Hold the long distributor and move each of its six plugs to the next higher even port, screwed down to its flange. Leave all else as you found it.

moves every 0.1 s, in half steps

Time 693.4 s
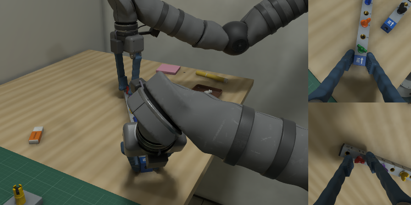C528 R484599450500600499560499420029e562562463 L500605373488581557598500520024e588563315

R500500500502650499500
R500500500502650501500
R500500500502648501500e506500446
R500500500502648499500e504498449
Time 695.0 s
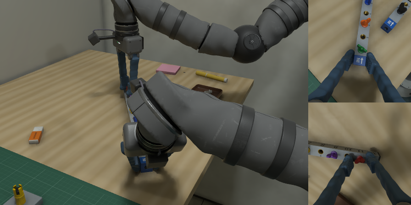C528 R484599450500600500458500591029e563559437 L500605373488581557598500520024e588563315

R500500500500650500500e499494488
R499500498500650500500e499494490
R500500500500642500500
R500500500500604500500
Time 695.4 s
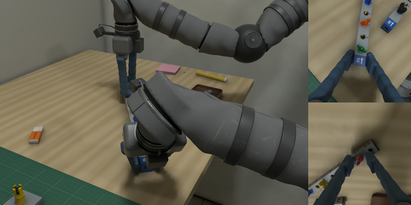C528 R484599450500600500537500593029e563558436 L500605373488581557598500520024e588563315

R500500500500558500500
hold
R500500500500506500471
hold
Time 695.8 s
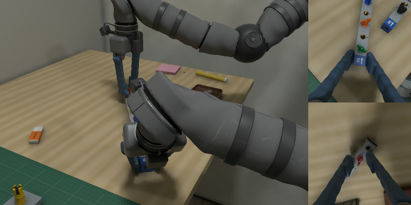C528 R484599450500600500552500585029e563557435 L500605373488581557598500520024e588563315

hold
hold
hold
hold
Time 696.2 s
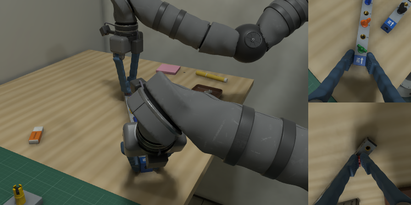C528 R484599450500600500552500585005e563558435 L500605373488581557598500520024e588563315

hold
hold
R500500500500452500500
R500498500500406500500
R500498500500368500500e499504511
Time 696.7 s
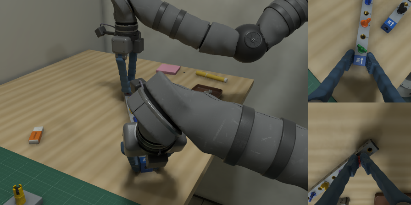C528 R484599450500600500526500597005e563558435 L500605373488581557598500520024e588563315

R500498500500356500500e500506515
R500500500500352500500e501506516
R500500500500350500500e500506515
R500500500500350500500e500506515
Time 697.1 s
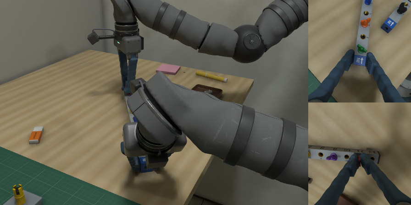C528 R484599450500600500447500585005e563559437 L500605373488581557598500520024e588563315

R500498500500350500500e501506516
R500498500500350500500e501506516
R500500500500350500500e499508519
R500500500500350500500e500508521
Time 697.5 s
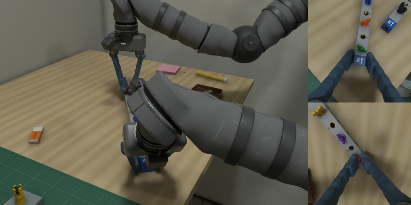C528 R484599450500600500401500517005e563560440 L500605373488581557598500520024e588563315

R499500498500348500500e501508525
R502498499500350500500e500508529
R502498499500350500500e499510534
R502498499500350500500e500510535
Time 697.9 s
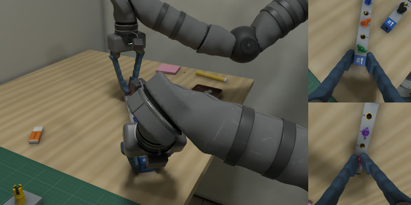C528 R485599450500600500421500438005e563561444 L500605373489581557598500519024e588563315

R500500500500350500500e499508542
R499500498500350500500e499506546
R500500500500350500500
R500498500498350501500
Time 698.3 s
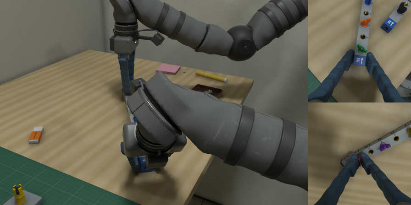C528 R484599450500600501494501400005e563562451 L500605373489581557598500519024e588563315

R500498500498350499500
R500500500499350498500
R500500500500350500500
R502500499500350500500
